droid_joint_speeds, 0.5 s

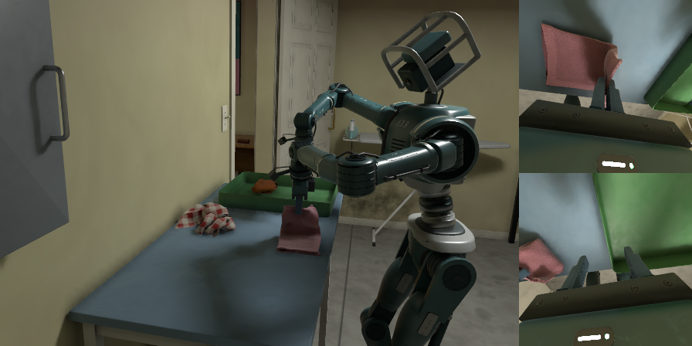R joints 115 44 -117 115 -76 71 -106, 407 -164 143, 0 7 -100, -17 -98 -7, 65. L joints 83 39 -87 109 -90 75 -111, 422 74 105, 0 -27 -96, -1 -96 27, 5. Torso joints 461. Base. Camera 459 1408 561, 6 -97 -25, -100 -7 2

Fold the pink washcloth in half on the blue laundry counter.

[-0.16, -0.51, 0.13, -0.22, 0.02, -0.17, 0.08, 0.41, -0.29, 0.42, 0.07, 0.04, 0.10, -0.37, -0.48, 0.96, -0.002, 0.000, 0.000, 0.000]
